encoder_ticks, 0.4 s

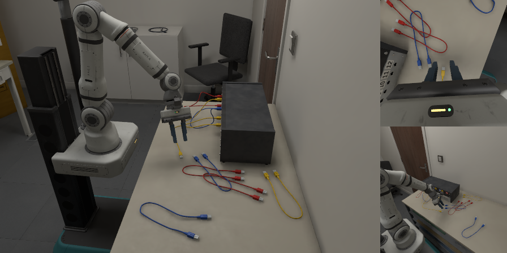R joints 0 1 135 -43 38 95, 435 -95 102, 22 -42 -88, -89 -46 0, 30. Torso joints 370. Base. Camera 629 -1067 745, -13 85 -51, 99 15 -1
2052,2055,3589,1564,2480,3128,30,370,0,0,2048

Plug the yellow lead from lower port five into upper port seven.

1998,2109,3615,1512,2468,3284,30,370,0,0,2048
